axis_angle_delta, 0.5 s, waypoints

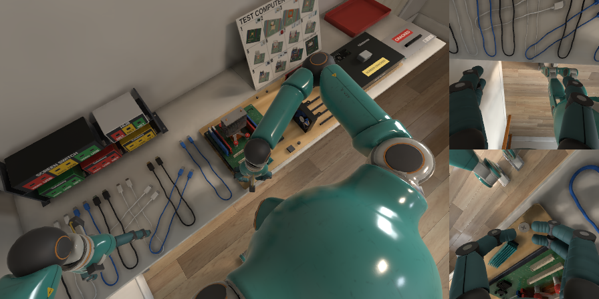R 301 -45 22, 0 0 -100, 65 76 0, 22, tips 0 -20 130, 12 19 131, -12 19 131. L 303 384 218, 0 0 -100, 0 -100 0, 126, tips 0 75 145, 12 -74 147, -12 -74 147. Base. Camera 133 149 795, 38 -21 -90, -58 -81 -5

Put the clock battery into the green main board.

right position: 0.0 0.1 -1.2; rotation: -0.57 -0.79 0.21 0.8; gripper: 2.2; index: 0.0 0.1 0.0; middle: 0.0 0.0 0.0
left position: 0.0 0.0 0.0
base: 0.0 0.0 0.0
